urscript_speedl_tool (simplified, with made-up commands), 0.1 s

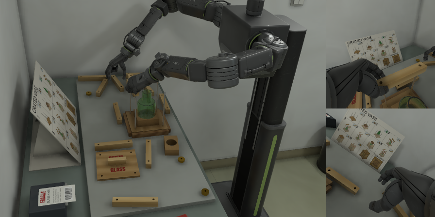R -179 798 1537, 4 99 -17, -97 0 -25, 53, tips 12 7 104, 20 72 105, 5 72 105, -9 34 55, -18 33 50. L -76 712 1280, -11 86 50, 97 -1 23, 17, tips 12 -23 104, 20 -52 105, 5 -53 105, -9 -36 47, -18 -35 43. Base. Camera 1788, 3 53 85, 100 -5 0

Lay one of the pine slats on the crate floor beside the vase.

right: speedl(in_tool([0.000, 0.000, 0.000, 0.00, 0.00, 0.00]), a=5)
right: rq_move(88)
right: set_thumb([0.000, 0.000, 0.000])
right: set_index([0.000, 0.000, 0.000])
right: set_middle([0.000, 0.000, 0.000])
right: set_ring([0.000, 0.000, 0.000])
right: set_little([0.000, 0.000, 0.000])
left: speedl(in_tool([-0.003, -0.005, 0.004, 0.00, 0.00, 0.00]), a=5)
left: rq_move(247)
left: set_thumb([0.000, 0.000, 0.000])
left: set_index([0.000, 0.000, 0.000])
left: set_middle([0.000, 0.000, 0.000])
left: set_ring([0.000, 0.000, 0.000])
left: set_little([0.000, 0.000, 0.000])
set_base([0.000, 0.000, 0.00])
